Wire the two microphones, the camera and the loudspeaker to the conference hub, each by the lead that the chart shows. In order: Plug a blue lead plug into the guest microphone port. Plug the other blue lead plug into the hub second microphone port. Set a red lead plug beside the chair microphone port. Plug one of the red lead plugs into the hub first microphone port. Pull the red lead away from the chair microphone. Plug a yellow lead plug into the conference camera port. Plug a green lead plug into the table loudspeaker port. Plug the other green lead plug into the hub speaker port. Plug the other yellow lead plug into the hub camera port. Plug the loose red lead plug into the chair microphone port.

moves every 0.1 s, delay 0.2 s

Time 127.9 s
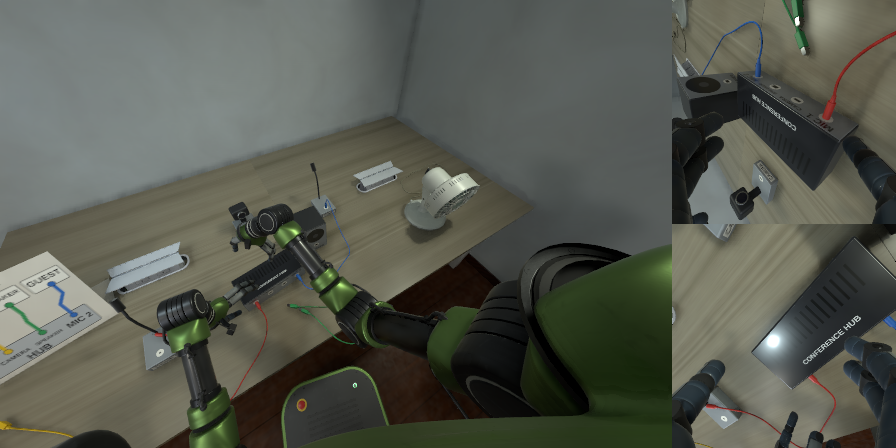C551 R434669355476597505597524492098t500442645i512557647m488557647e522648291 L426682320535567565456573448099t500559646i512443647m488442647e450659221

R540499507507499500500t500512500i500488500m500488500 L457483514508455484500t500488500i500512500m500511500
R539498506507499500500t500512500i500488500m500488500 L457485508507455482500t500488500i500512500m500512500
R538499506506500499500t500512500i500488500m500488500 L458489501506455480500t500488500i500512500m500512500
R538499506506500499500t500512500i500488500m500488500 L460493495505456479500t500488500i500512500m500512500
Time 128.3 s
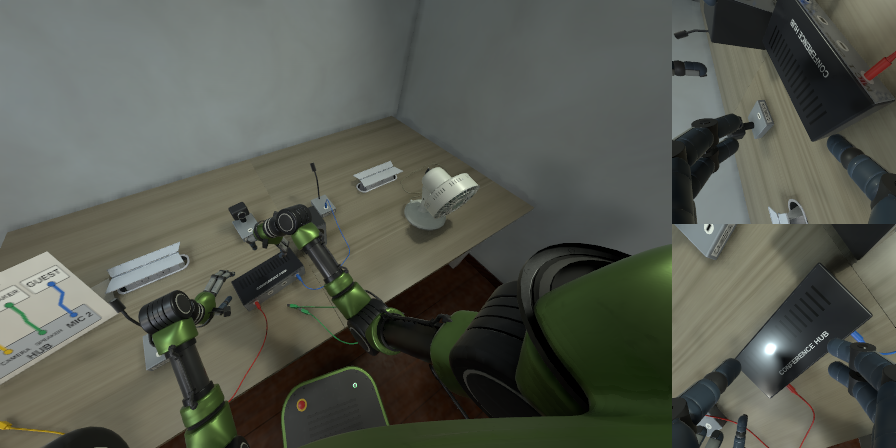C551 R447668358476596512597525495069t500457645i512542647m488543647e530652287 L410676328507556583500583444070t500543646i512457647m488456647e449660223

R537499506506500499500t500512500i500488500m500488500 L462497489503456478500t500488500i500512500m500512500
R537498506506500499500t500512500i500488500m500488500 L465501483502457477500t500488500i500512500m500512500
R537498505506501499500t500503500i500498500m500498500 L469505479501457476500t500494500i500505500m500511500
R536498505507501499500t500508498i500493499m500493499 L473510475499458475500t500495500i500505500m500506500
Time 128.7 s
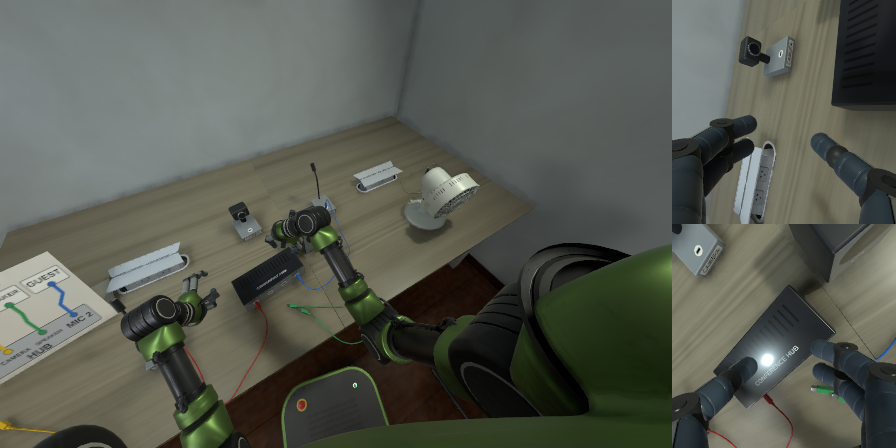C551 R461668360476595520597525497040t500471646i512528647m488529647e536655283 L395673326476554581549579462041t500529646i512472647m488470647e450660224

R536498505507501498500t500502500i500499500m500498500 L477514471497459474500t500497499m500502499
R536498505507501498500t500508498i500493499m500493499 L480518468496459473500t500492497i500507498m500504498
R536498505506502498500t500500501i500499500m500498500 L484521466494460472500t500499500i500502500m500501500
R537498505506502498500t500504499i500496499m500496499 L488524464492461471500
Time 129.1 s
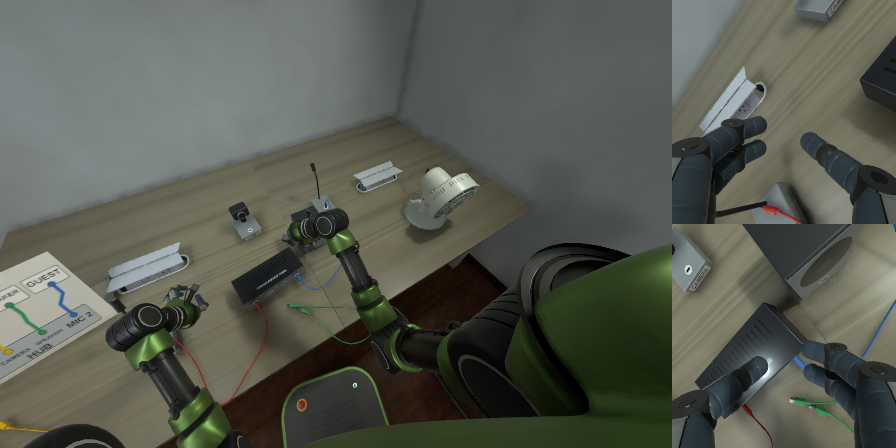C551 R474667363478593528597524498028t500478645i512523646m488523646e542657278 L384678317457566561582557496027t500522645i512478647m488478646e450660224

R537498505507502497500t500497501i500501500m500500501 L493527462491462471500
R538498505507502497500 L497529460489463470500i500499500
R538498504507503497500 L500531458487464469500t500501500
R537498504507503497500i500501501 L501530459486468470500
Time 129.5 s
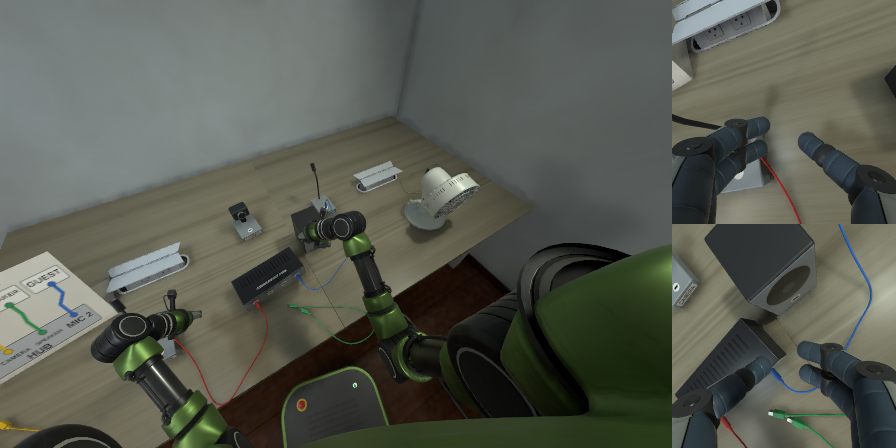C551 R487667365481591536598521498024t500480645i512520646m488521647e546658273 L380687303461586533590527535026t500521645i512479647m488478647e449660225

R534498504506502497500 L503527462487472472500
R528498503505502497500m500500499 L503522469489478478500
R520498502504502497500 L503516477491484484500
R512499501 L503510485494490490500
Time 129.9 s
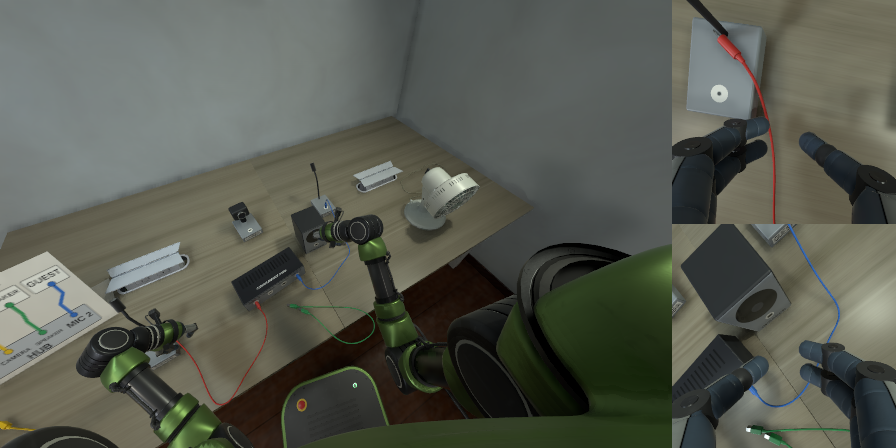C551 R500666367485589543598518496027t500478645i512522647m488521647e549659269 L381698289488599508575504566027t500522645i512479646m488478647e446660228

R507500500
hold
hold
L500499499500500500500
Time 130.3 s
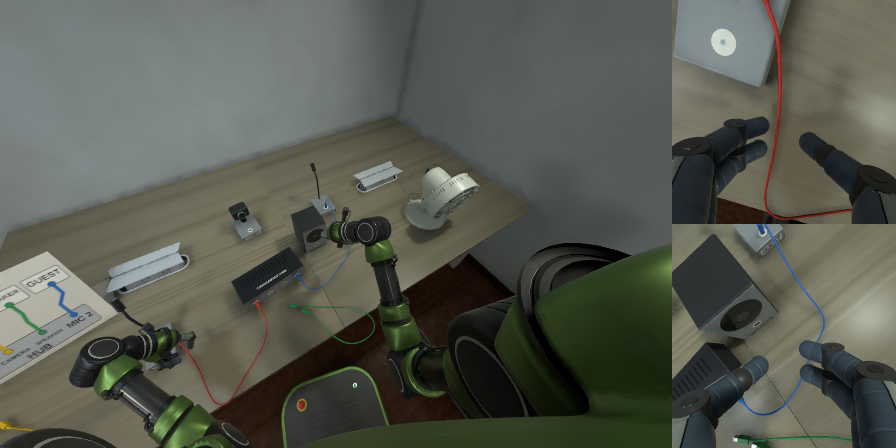C551 R504666368488588546599516495026t500478645i512522647m488521646e550659267 L382702284500600501567500574027t500522645i512479646m488478647e445660229

hold
L500502499
L500507498
L501514496
L501522494
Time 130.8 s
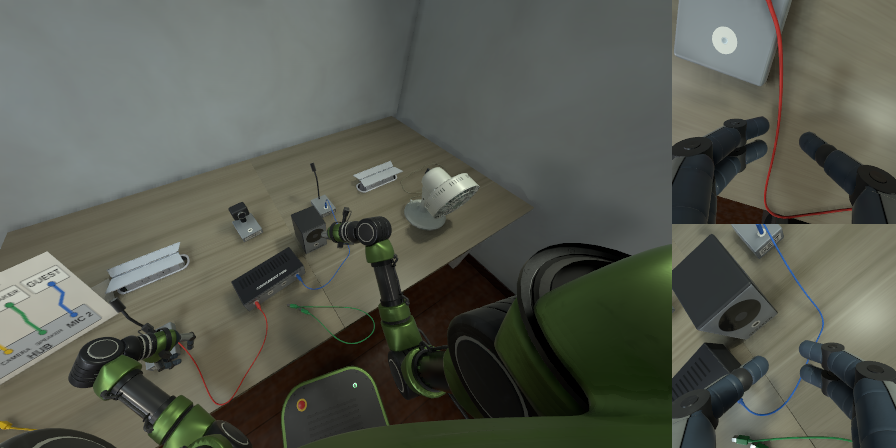C551 R504666368488588546599516495026t500478645i512522647m488521646e550659267 L382702284500600500567500574027t500522645i512479646m488478647e445660229

L501526494
L501525495
L501521497499500500500
L500517498
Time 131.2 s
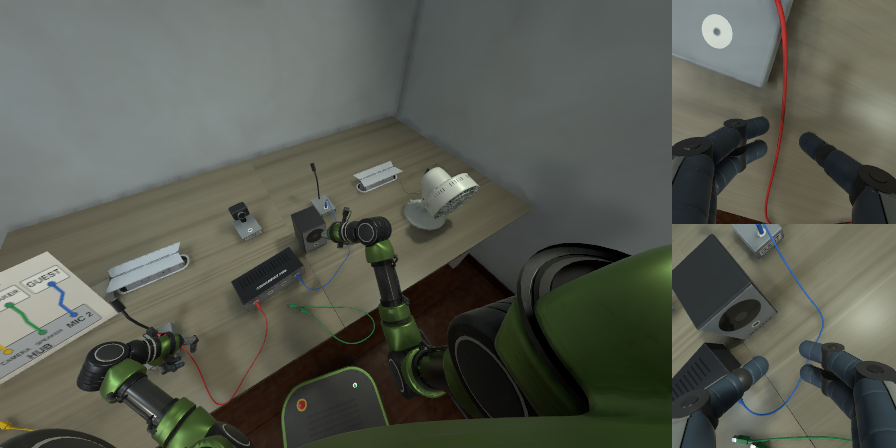C551 R504666368488588546599516495026t500478645i512522647m488521646e550659267 L382710282500600500567500574027t500522645i512479646m488478647e446660228

L500513499
L500509499
L501505499
L501502499
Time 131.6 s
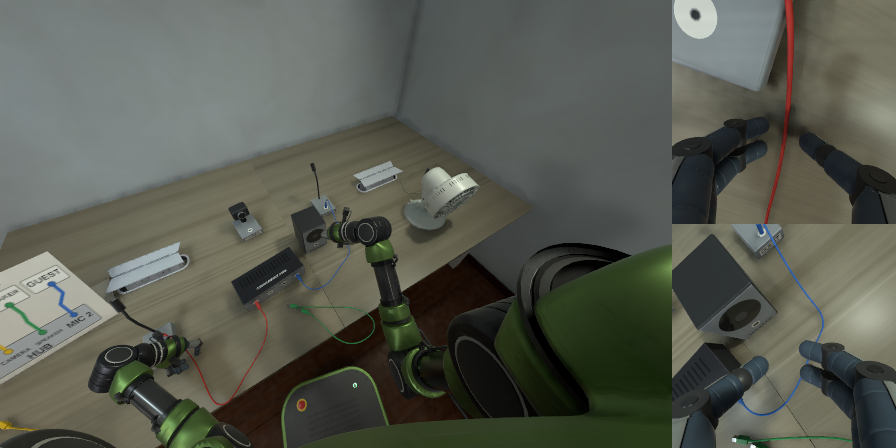C551 R504666368488588546599516495026t500478645i512522647m488521646e550659267 L382717281500600499567500574027t500522645i512479646m488478647e446660228

hold
Lt500497500i500504500m500504500
Lt500496500m500505500
Li500505500
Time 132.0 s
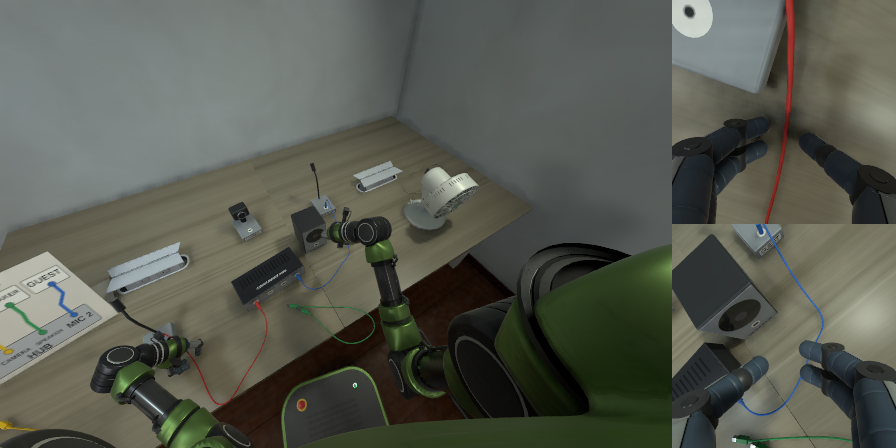C551 R504666368488588546599516495026t500478645i512522647m488521646e550659267 L381717282500600500567500574026t500522645i512479646m488479647e446660228

Lt500496500i500505500m500505500
Lt500496500m500505500
Lt500496500i500504500m500505500
Lt500496500i500504500m500505500
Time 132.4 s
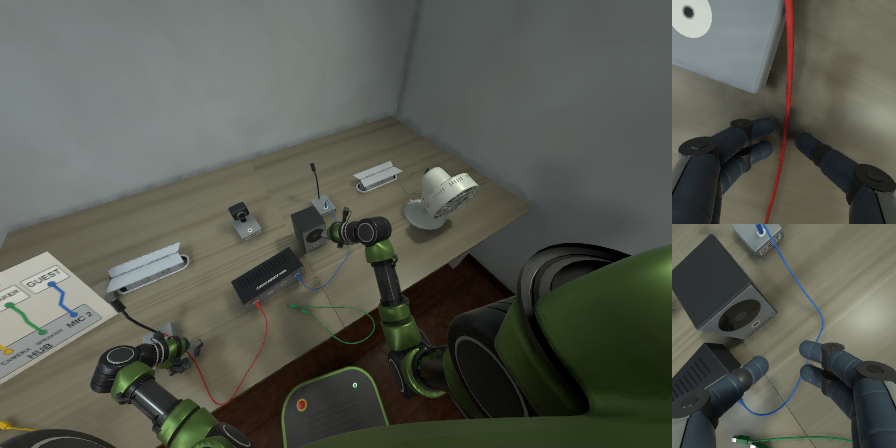C551 R504666368488588546599516495026t500478645i512522647m488521646e550659267 L381717282500600500567500574016t500518645i512485646m488485646e446660228

Lt500496500i500504500m500505500
Lt500496500i500504500m500505500
Lt500496500i500504500m500505500
Li500504500m500505500
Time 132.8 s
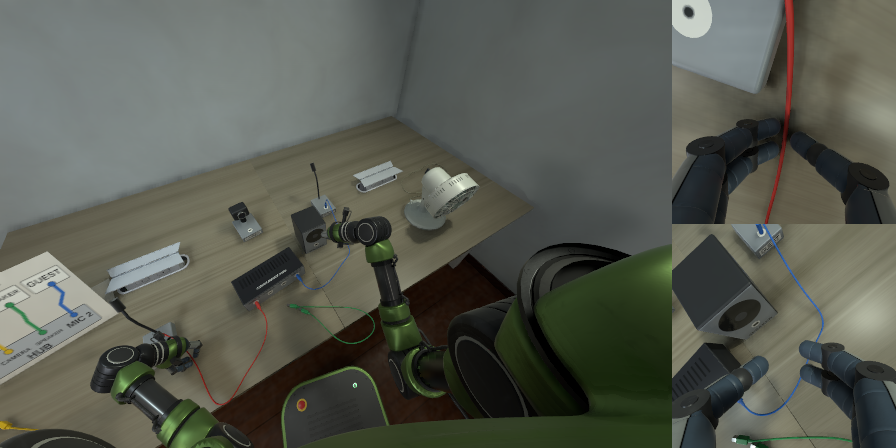C551 R504666368488588546599516495026t500478645i512522647m488521646e550659267 L381717282500600500567500574006t500513645i512489646m488490646e446660228

Lt500496500i500504500m500504500
Li500504500m500504500
Lt500496500i500505500m500505500
Lt500496500i500505500m500505500
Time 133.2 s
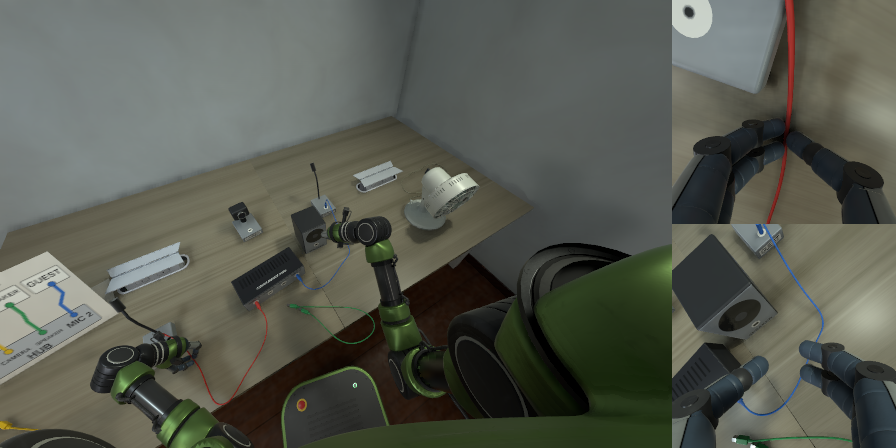C551 R504666368488588546599516495026t500478645i512522647m488521646e550659267 L381717282500600500567500574000t500511645i512493647m488494647e446660228

Lt500495500i500506500m500505500
Lt500497499i500503499m500503499
Lt500491496i500508496m500508496
Lt500486493i500512494m500512494
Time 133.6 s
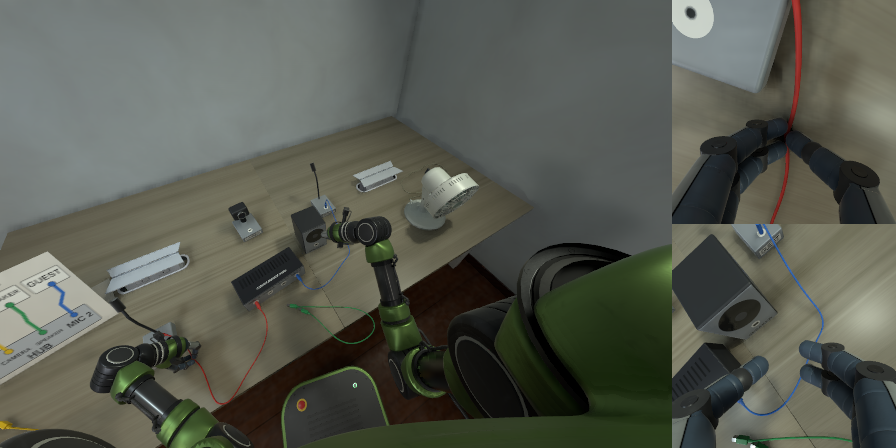C551 R504666368488588546599516495026t500478645i512522647m488521646e549659268 L381717282500600500567500574000t500510647i512495648m488496648e446660228

Lt500484493i500513494m500512494
hold
R500499499
hold
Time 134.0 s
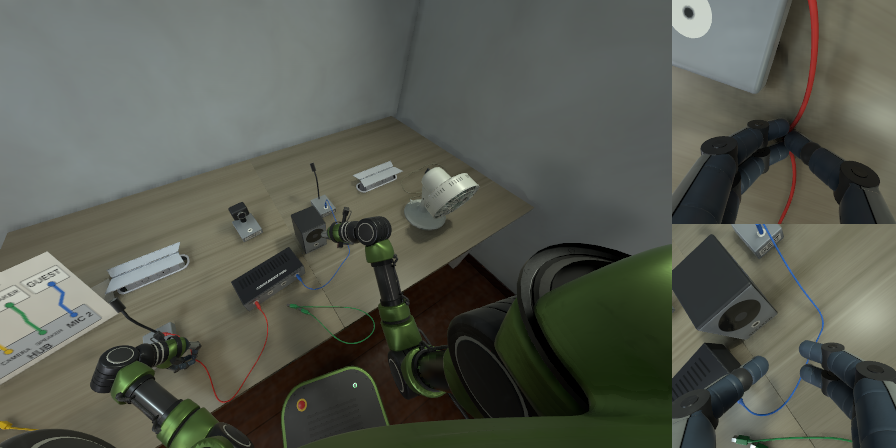C551 R504666368488588546599516495026t500478645i512522647m488521646e550659267 L381717282500600500567500574000t500509645i512496647m488498647e446660228

L502501500
L505500501
L508498503
L512495505
L514493507
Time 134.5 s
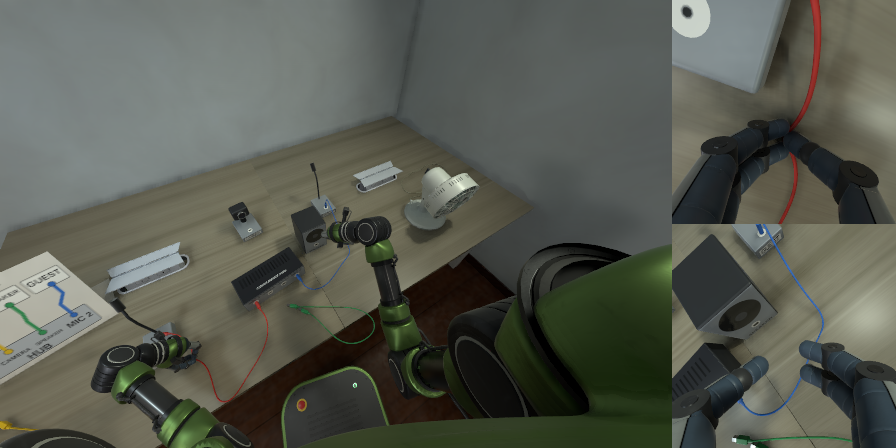C551 R504666368488588546599516495026t500478645i512522647m488521646e550659267 L382717282500600500567500574000t500508645i512496647m488498647e447660228

L516492508
L518494509
L520496510
L521497511
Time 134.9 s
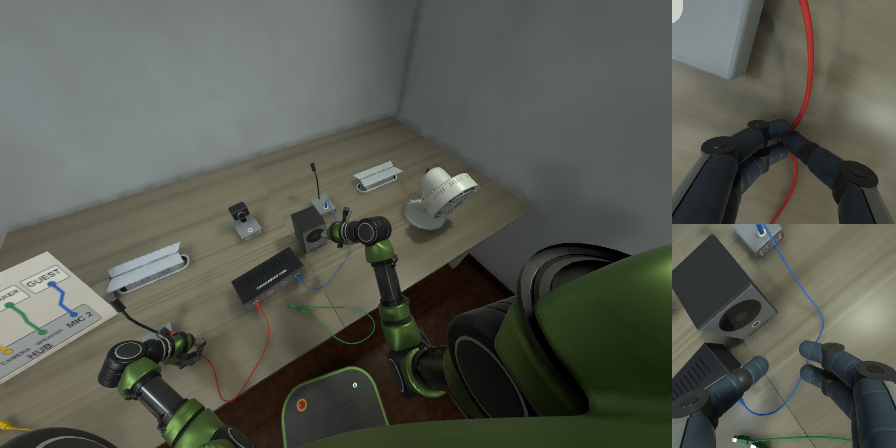C551 R504666368488588546599516495026t500478645i512522647m488521646e550659267 L387715285500600499567501574000t500508645i512496647m488498647e449660226

L522499512501500499500
L523499512
L523499512
L523499512
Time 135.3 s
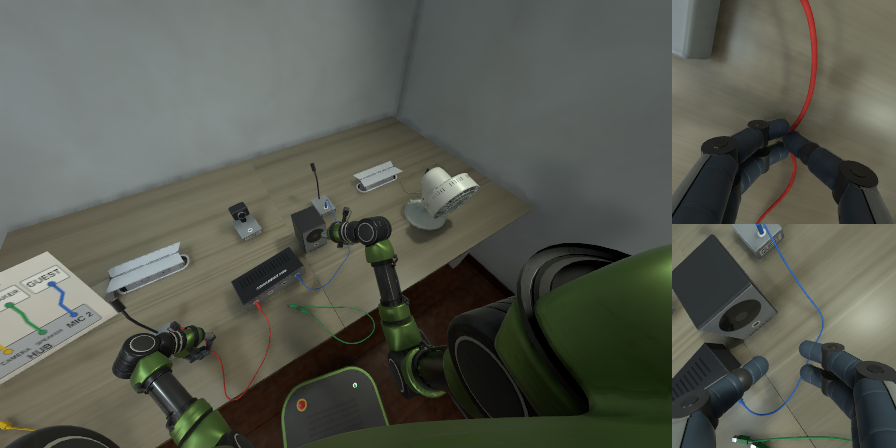C551 R504666368488588546599516495026t500478645i512522647m488521646e550659267 L395714289500600500567500574000t500508645i512496647m488498647e452659223

L524500512
L524500513i500511495
L523500513
L522500512
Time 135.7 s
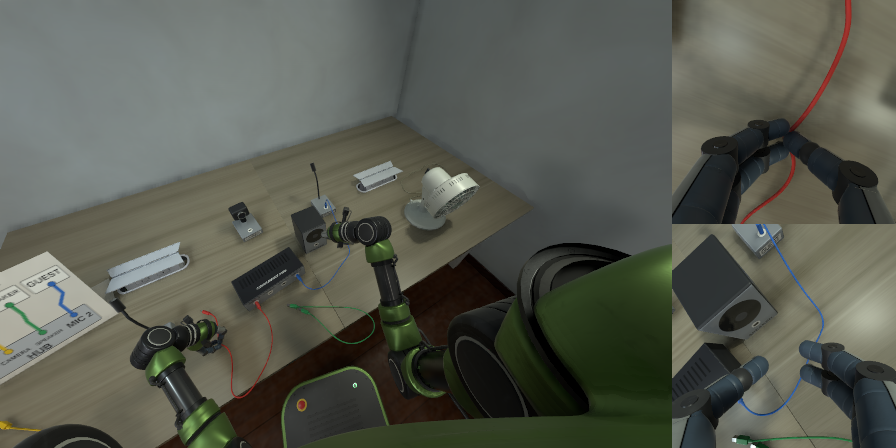C551 R504666368488588546599516495026t500478645i512522647m488521646e550659267 L403714294500600500567500574000t500508645i512496647m488498647e454659221

L521499510
L517499508
L512499505
hold
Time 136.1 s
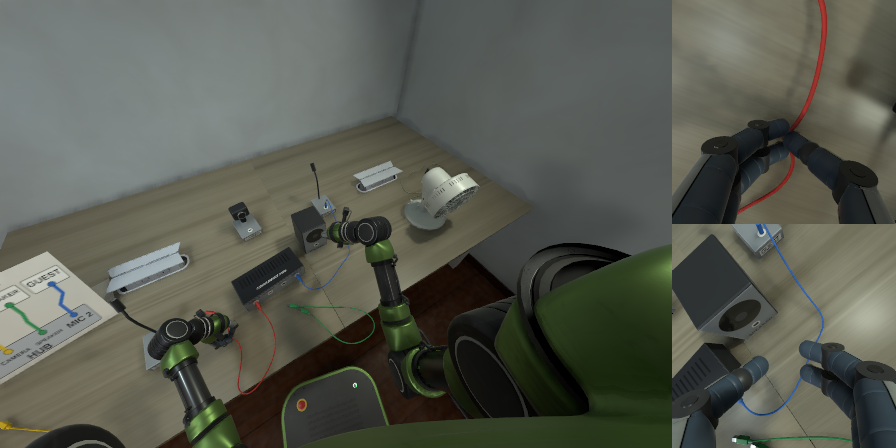C551 R504666368488588546599516495026t500478645i512522647m488521646e550659267 L411714298500600500567500574000t500508645i512496647m488498647e454659218

L502500501
hold
hold
hold
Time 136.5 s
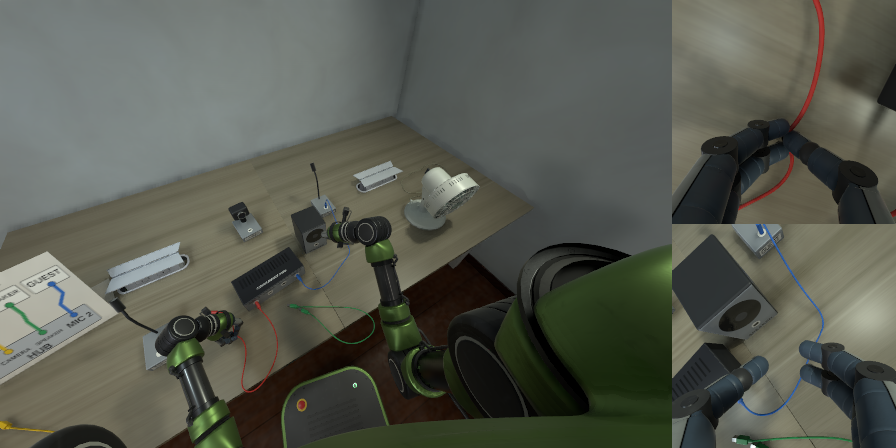C551 R504666368488588546599516495026t500478645i512522647m488521646e550659267 L413714299500600500567500574000t500508645i512496647m488498647e454659218

L501502499
L501504499
L501506499
L500506499t500487494
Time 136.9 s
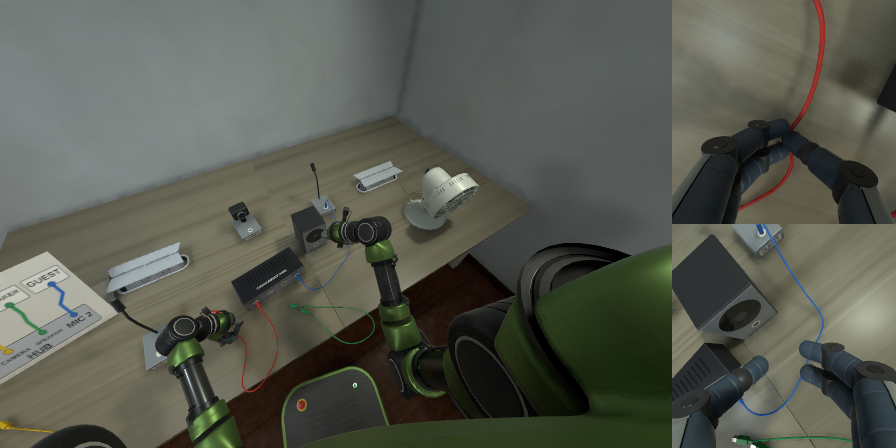C551 R504666368488588546599516495026t500478645i512522647m488521646e550659267 L413715299501600500567500574000t500508645i512496647m488498647e454659218

L500505500t500493496i500504497m500503497
Lt500505499i500492499m500491499
Lt500513500i500484500m500488499
L500499499t500515501i500483501m500481501
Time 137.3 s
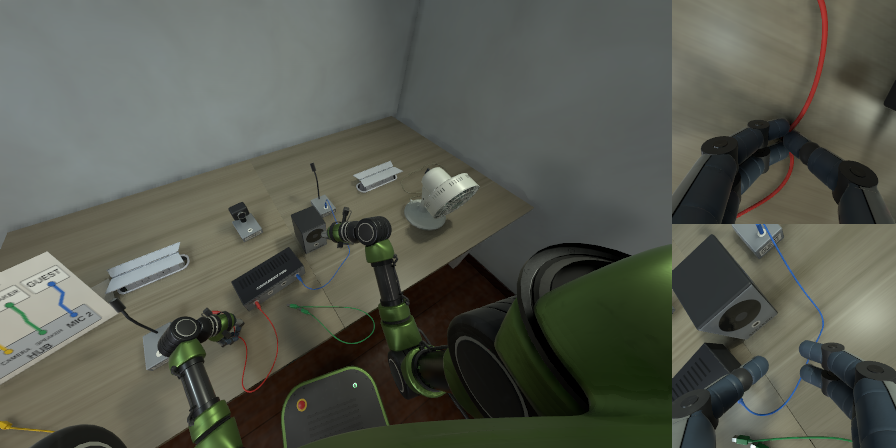C551 R504666368488588546599516495026t500478645i512522647m488521646e550659267 L413717299501600500567500574000t500508645i512495647m488497646e454659218

hold
Lt500504500i500495500m500492501
hold
L500499499m500499500
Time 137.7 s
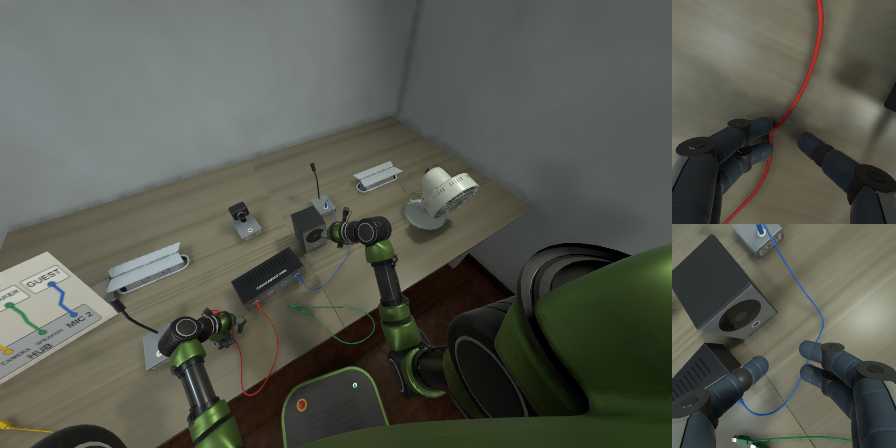C551 R504666368488588546599516495026t500478645i512522647m488521646e550659267 L413717299501600500567500574025t500522645i512479647m488480646e454659218

L500494499
L500488499
L501477500500500501500
L500469500500501501500
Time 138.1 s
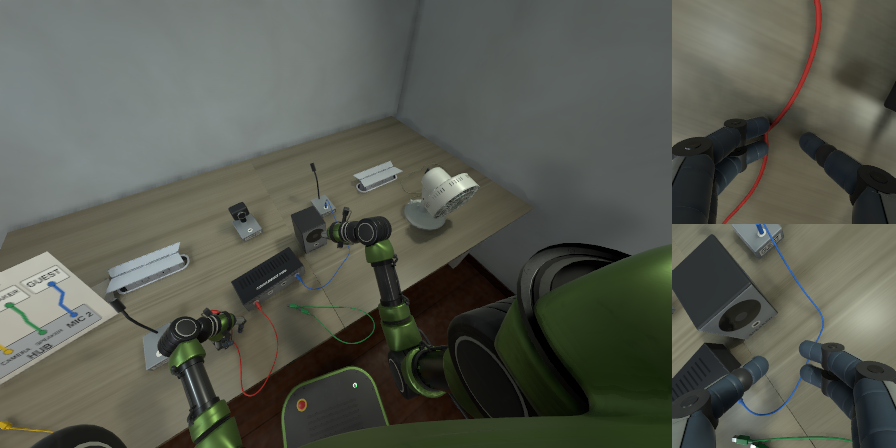C551 R504666368488588546599516495026t500478645i512522647m488521646e550659267 L413716299501600500567500574026t500522645i512479647m488479647e454659218

L495461500501503504500
L487457501502506508500
L476455502505510515500
L468455503507514521500
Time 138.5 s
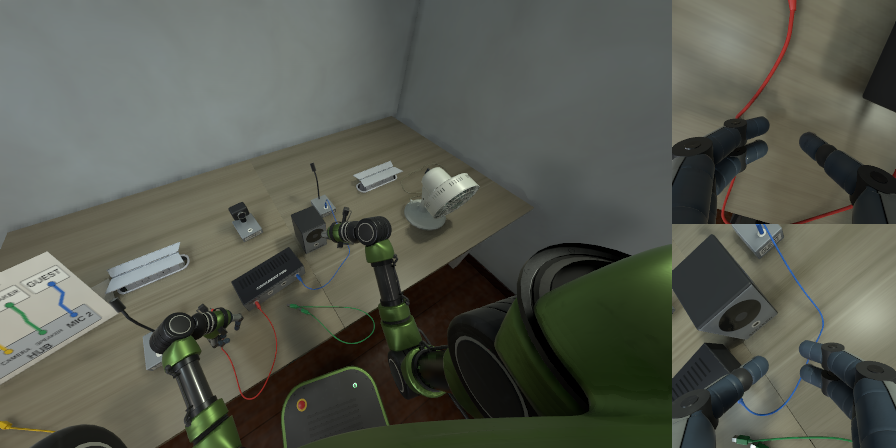C551 R504666368488588546599516495026t500478645i512522647m488521646e550659267 L412704299497600501569501573027t500522645i512479647m488479647e453659218

L462455503508517525500
L459455504508518527500
L459456504508518527500
L462459504508517526500
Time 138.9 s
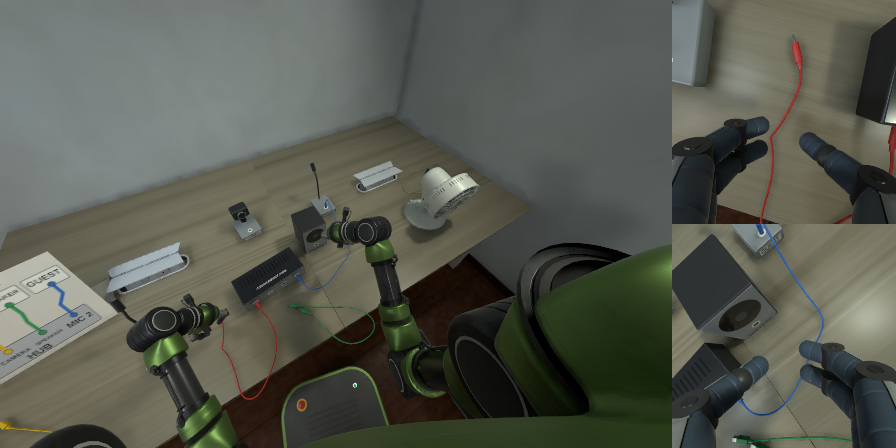C551 R504666368488588546599516495026t500478645i512522647m488521646e550659267 L400688301473596512578514560027t500522645i512479647m488479647e452659220

L470467503506514520500
L478477501504509515500
L488487500502505508500
hold
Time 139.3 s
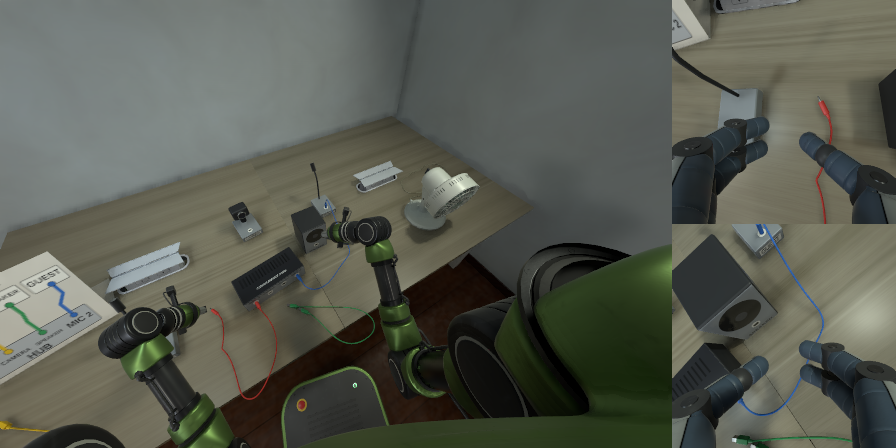C551 R504666368488588546599516495026t500478645i512522647m488521646e550659267 L386674303451583528582533546027t500522645i512479647m488479647e452659222

hold
hold
hold
B500507504
B500518510
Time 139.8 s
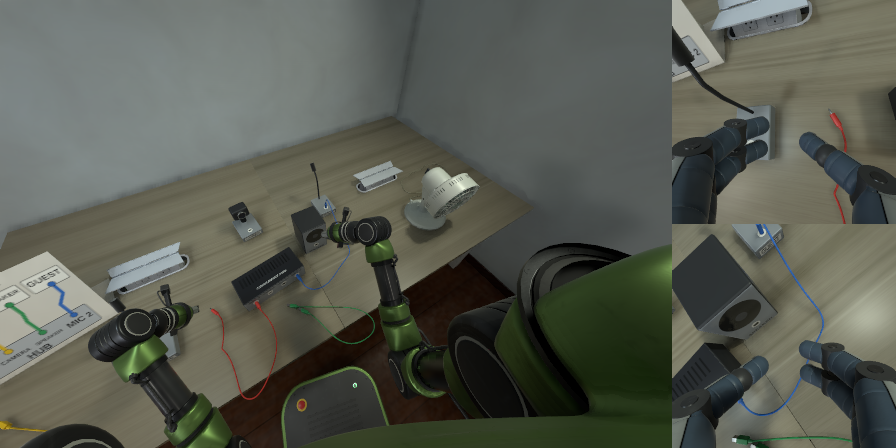C551 R504666368488588546599516495026t500478645i512522647m488521646e550659267 L384672303448580530582536544027t500522645i512479647m488479647e452659222

B500531517
L495502498 B499542523
B499551529
L497501498501500500500 B499557533
